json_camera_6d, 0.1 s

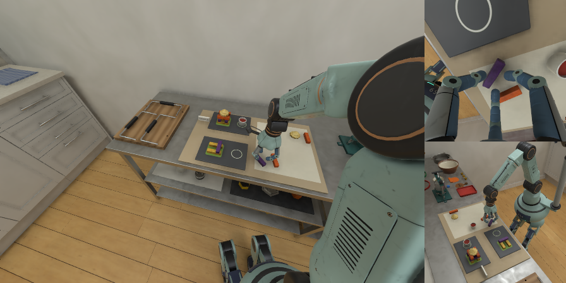R 229 64 650, 0 67 75, 89 -34 30, 37, tips 0 -27 147, 23 13 146, -23 13 146. Base. Camera 581, 0 -66 -75
{"arm": {"position": [0.229, 0.064, 0.650], "rotation": [-0.454, -0.665, 0.593, 0.891, -0.340, 0.302], "gripper": 0.037, "thumb": [0.000, -0.027, 0.147], "index": [0.023, 0.013, 0.146], "middle": [-0.023, 0.013, 0.146]}, "base": [0.000, 0.000, 0.000]}

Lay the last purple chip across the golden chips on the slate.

{"arm": {"position": [0.230, 0.068, 0.654], "rotation": [-0.454, -0.665, 0.593, 0.891, -0.340, 0.301], "gripper": 0.041, "thumb": [0.000, -0.031, 0.147], "index": [0.026, 0.015, 0.146], "middle": [-0.026, 0.015, 0.146]}, "base": [0.000, 0.000, 0.000]}
